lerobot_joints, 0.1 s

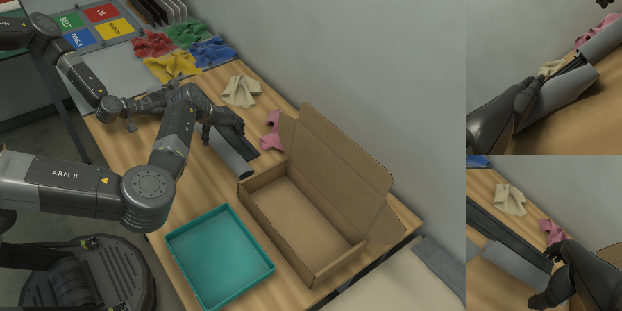R joints 68 34 -80 87 41 -64 59, 577 -142 88, 0 0 -100, 100 3 0, 84, tips 15 -3 124, 21 96 126, 3 97 125, -13 97 122, -28 97 106. L joints 60 30 -109 92 -18 -67 115, 531 118 -19, 50 0 -87, -87 -2 -50, 30, tips 56 -103 75, 27 -143 97, 5 -154 102, -17 -144 98, -40 -123 85. Torso joints 382. Base. Camera 211 -774 841, 36 55 -76, 84 -55 0
{"right_j1.pos": 68.0, "right_j2.pos": 33.7, "right_j3.pos": -80.4, "right_j4.pos": 87.4, "right_j5.pos": 40.6, "right_j6.pos": -64.4, "right_j7.pos": 59.4, "right_grip.pos": 88, "right_thumb_x.pos": 14.6, "right_thumb_y.pos": -3.0, "right_thumb_z.pos": 124.4, "right_index_x.pos": 21.2, "right_index_y.pos": 96.4, "right_index_z.pos": 125.6, "right_middle_x.pos": 3.5, "right_middle_y.pos": 96.6, "right_middle_z.pos": 125.4, "right_ring_x.pos": -12.6, "right_ring_y.pos": 96.8, "right_ring_z.pos": 121.6, "right_little_x.pos": -27.7, "right_little_y.pos": 97.5, "right_little_z.pos": 105.9, "left_j1.pos": 60.0, "left_j2.pos": 30.5, "left_j3.pos": -109.3, "left_j4.pos": 92.2, "left_j5.pos": -17.6, "left_j6.pos": -67.0, "left_j7.pos": 115.2, "left_grip.pos": 32, "left_thumb_x.pos": 55.9, "left_thumb_y.pos": -103.3, "left_thumb_z.pos": 75.0, "left_index_x.pos": 26.8, "left_index_y.pos": -143.4, "left_index_z.pos": 96.6, "left_middle_x.pos": 4.6, "left_middle_y.pos": -153.7, "left_middle_z.pos": 101.8, "left_ring_x.pos": -17.3, "left_ring_y.pos": -144.3, "left_ring_z.pos": 97.6, "left_little_x.pos": -40.1, "left_little_y.pos": -122.8, "left_little_z.pos": 85.0, "t1.pos": 381.8, "forward.pos": 0.0, "left.pos": 0.0, "turn_left.pos": 0.0}

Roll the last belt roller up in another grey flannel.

{"right_j1.pos": 68.0, "right_j2.pos": 33.7, "right_j3.pos": -80.4, "right_j4.pos": 87.3, "right_j5.pos": 40.6, "right_j6.pos": -64.4, "right_j7.pos": 59.4, "right_grip.pos": 88, "right_thumb_x.pos": 14.6, "right_thumb_y.pos": -2.9, "right_thumb_z.pos": 124.4, "right_index_x.pos": 21.1, "right_index_y.pos": 96.6, "right_index_z.pos": 125.5, "right_middle_x.pos": 3.5, "right_middle_y.pos": 96.8, "right_middle_z.pos": 125.4, "right_ring_x.pos": -12.6, "right_ring_y.pos": 97.3, "right_ring_z.pos": 121.5, "right_little_x.pos": -27.5, "right_little_y.pos": 97.0, "right_little_z.pos": 106.4, "left_j1.pos": 60.2, "left_j2.pos": 29.5, "left_j3.pos": -108.7, "left_j4.pos": 89.3, "left_j5.pos": -16.9, "left_j6.pos": -65.0, "left_j7.pos": 114.7, "left_grip.pos": 31, "left_thumb_x.pos": 54.9, "left_thumb_y.pos": -103.2, "left_thumb_z.pos": 75.0, "left_index_x.pos": 26.9, "left_index_y.pos": -143.3, "left_index_z.pos": 96.7, "left_middle_x.pos": 4.6, "left_middle_y.pos": -153.7, "left_middle_z.pos": 101.8, "left_ring_x.pos": -17.4, "left_ring_y.pos": -144.7, "left_ring_z.pos": 97.3, "left_little_x.pos": -39.4, "left_little_y.pos": -122.2, "left_little_z.pos": 85.3, "t1.pos": 381.7, "forward.pos": -0.1, "left.pos": 0.2, "turn_left.pos": 0.0}
